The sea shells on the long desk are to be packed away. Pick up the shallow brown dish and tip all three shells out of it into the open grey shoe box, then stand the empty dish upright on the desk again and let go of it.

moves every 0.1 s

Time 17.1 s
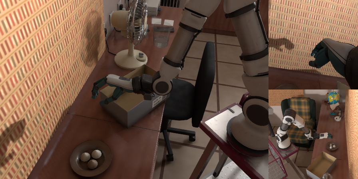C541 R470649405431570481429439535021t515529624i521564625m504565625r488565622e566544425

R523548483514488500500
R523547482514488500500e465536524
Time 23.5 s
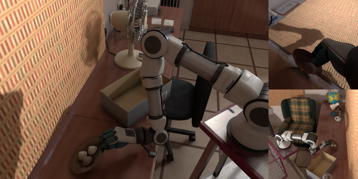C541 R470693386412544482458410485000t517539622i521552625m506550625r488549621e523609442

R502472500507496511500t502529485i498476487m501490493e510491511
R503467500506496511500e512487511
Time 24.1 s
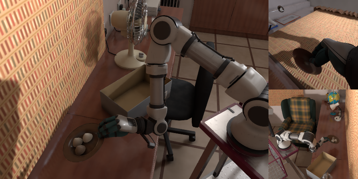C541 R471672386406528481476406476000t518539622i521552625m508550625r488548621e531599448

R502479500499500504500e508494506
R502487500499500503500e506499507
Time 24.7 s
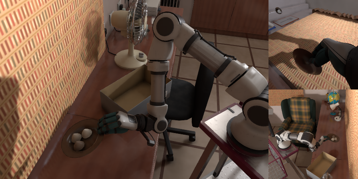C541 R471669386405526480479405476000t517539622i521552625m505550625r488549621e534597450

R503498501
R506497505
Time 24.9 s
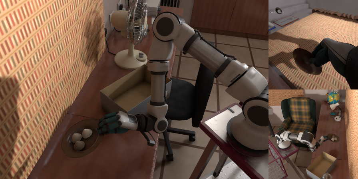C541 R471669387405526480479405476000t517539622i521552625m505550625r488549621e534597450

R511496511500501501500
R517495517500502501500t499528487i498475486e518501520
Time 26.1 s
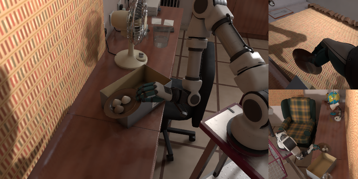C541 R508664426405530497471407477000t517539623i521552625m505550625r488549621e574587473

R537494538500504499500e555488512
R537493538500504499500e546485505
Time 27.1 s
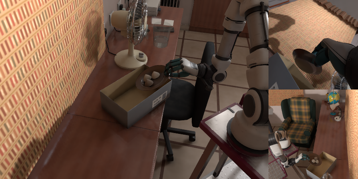C541 R539660462410543509456412480000t517538623i521552625m505550625r488549621e608569469

R497494509499502486500
R491495504499501483500
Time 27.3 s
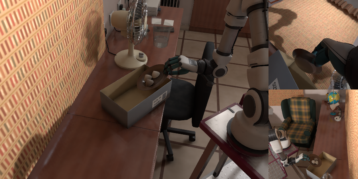C541 R539659463414550509449416481000t517538623i521552625m505550625r488549621e606562464

R487495502498500481500
R487495501498500482500t498527487i498475485m500488492
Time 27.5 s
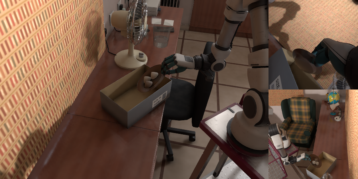C541 R536659464422561508438423483000t517538623i521552625m505550625r488549621e603555456

R487494501498500482500
R488494501499500483500
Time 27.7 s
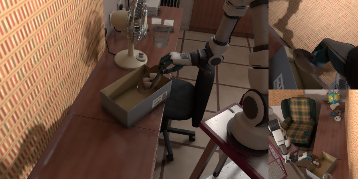C541 R533659464430571507429432484000t516538623i521552625m504550624r488549621e599549449

R488494501499500483500
R488494501498500483500
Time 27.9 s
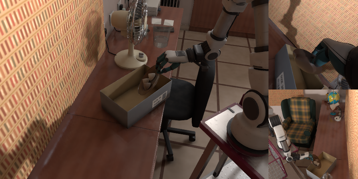C541 R530659464442581506419444484000t516538623i520552625m504550624r488549621e597544442

R487493501498500483500
R487493501499500483500
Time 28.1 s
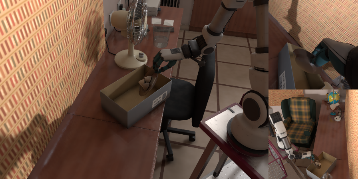C541 R528658464453588504413454485000t516538623i520552625m504550624r488549621e595540435

R487493501499500483500t498526488i498474485m501489493r501497499
R486492501499501484500
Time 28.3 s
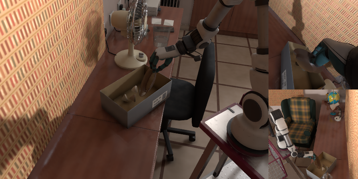C541 R526658465462592504408462486000t516538623i521552625m505550624r488549621e593538429

R485491502499501484500
R484491502499500484500
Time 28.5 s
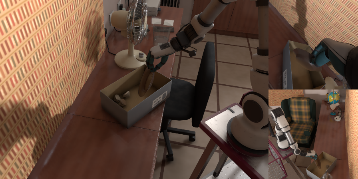C541 R522657465475597503404476487000t516537623i521551624m507550624r488549621e592536425

R484491502498500484500i498476486m498488492r500496498
R485492501498500485500
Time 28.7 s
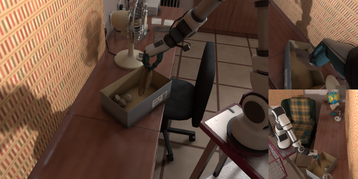C541 R519655466487599501402487487000t516537623i521551624m506549624r488549621e589535423

R486493501499500486500
R488494501500500488500
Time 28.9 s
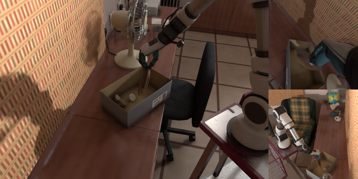C541 R517655466494600500401494486000t516537623i521551624m506549624r488549621e587535421

R492495501500500492500
R496495501499501495500
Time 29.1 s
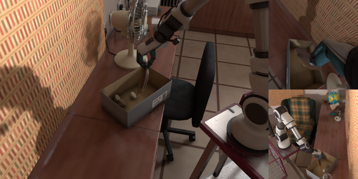C541 R515654466502600500401502487000t516537623i520551624m506549624r488548621e584536420

R498496500499500497500
R500497499500500498500
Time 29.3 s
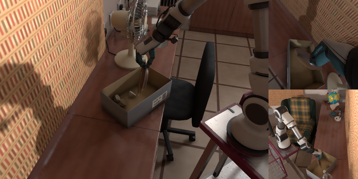C541 R514654466504600499401504487000t516537623i520551624m506549624r488548621e583536420

hold
hold
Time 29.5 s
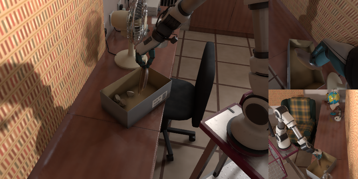C541 R514654466504600500401504487000t516537623i520551624m506549624r488548621e583536419

hold
hold
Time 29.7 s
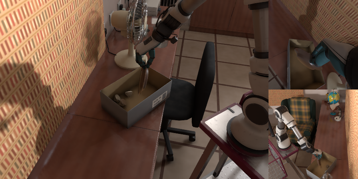C541 R514654466504600500401504487000t516537623i520551624m506549624r488548621e583536419

hold
hold
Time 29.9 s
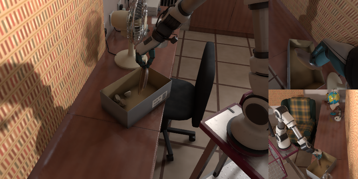C541 R514654466504600500401504487000t516537623i520551624m506549624r488548621e583536419

hold
hold
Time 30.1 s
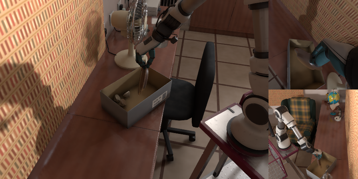C541 R514654466504600500401504487000t516537623i520551624m506549624r488548621e583536419

hold
hold
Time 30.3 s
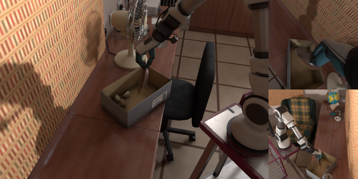C541 R514654466504600500401504487000t516537623i520551624m506549624r488548621e583536419

hold
hold
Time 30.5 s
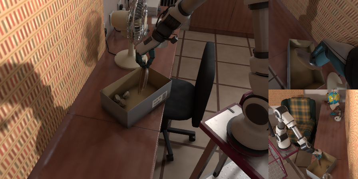C541 R514654466504600500401504487000t516537623i520551624m506549624r488548621e583536419

hold
hold
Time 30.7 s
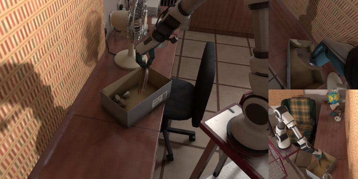C541 R514654466504600500401504487000t516537623i520551624m506549624r488548621e583536419

hold
hold
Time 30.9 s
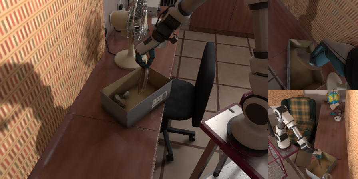C541 R514654466504600500401504487000t516537623i520551624m506549624r488548621e583536419

hold
hold
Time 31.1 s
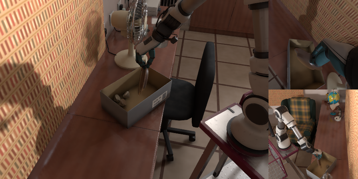C541 R514654466504600500401504487000t516537623i520551624m506549624r488548621e583536419

hold
hold
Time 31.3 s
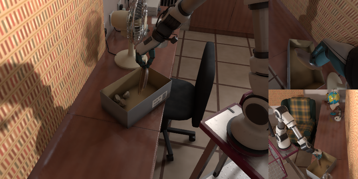C541 R514654466504600500401504487000t516537623i520551624m506549624r488548621e583536419

hold
hold
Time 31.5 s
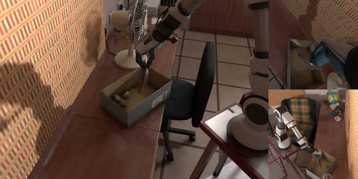C541 R514654466504600500401504487000t516537623i520551624m506549624r488548621e583536419

hold
hold
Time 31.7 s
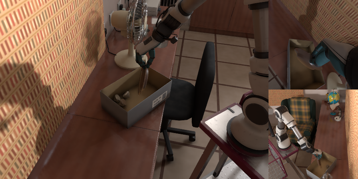C541 R514654466504600500401504487000t516537623i520551624m506549624r488548621e583536419

hold
R504496500500500502500
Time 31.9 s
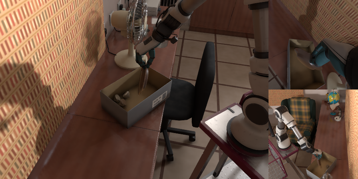C541 R514654466504600500401504487000t516537623i520551624m506549624r488548621e583536419

R507493499500500504500
R512488499501500509500
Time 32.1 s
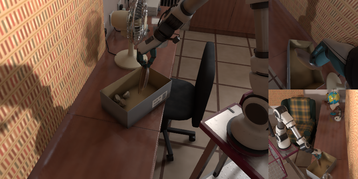C541 R515653466502600500401502487000t516537623i520550624m506549624r488548621e585535419

R516484498501500513500
R520480498502500516500
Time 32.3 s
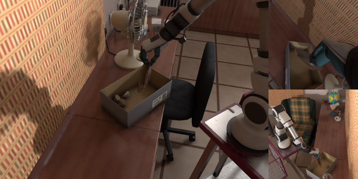C541 R519649466490600501401491487000t516537623i520550624m506549624r488548621e589534417

R522479497502500518500
R524478496502500519500
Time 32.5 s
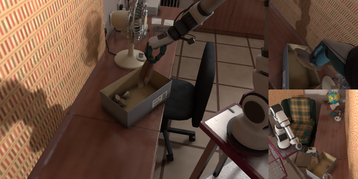C541 R523645465477597503403478487000t516537623i520550624m506549624r488548621e594532415

R520481495501499519500
R511486490501499518500e512499501
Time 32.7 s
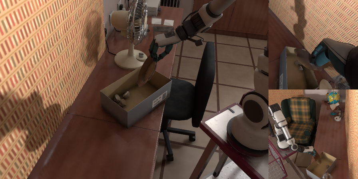C541 R526641464464593504407465486000t516537623i520550624m506549624r488548621e597531413

R500492484500499516500
R486500476500498513500
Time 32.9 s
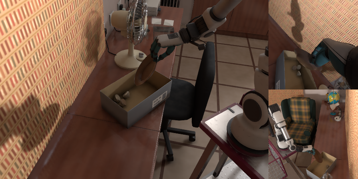C541 R524640460455589504411456485000t516537623i520550624m506549624r488548621e599531414

R475507470499497511500
R468511466498497509500
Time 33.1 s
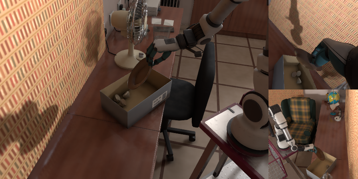C541 R517642454449586502415450483000t516537623i520550624m506549624r488548621e596532416

R465513464498497509500
R464514463499496509500
